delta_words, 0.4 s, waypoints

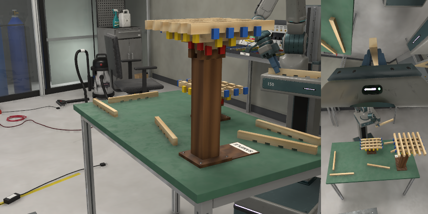R 520 301 1736, 41 87 -29, 57 1 82, 18. Base. Camera 1293, 0 26 97, 100 1 0

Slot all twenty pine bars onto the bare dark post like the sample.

R left 2 down 1 near 1 tipaway 0 close 17 B579495422
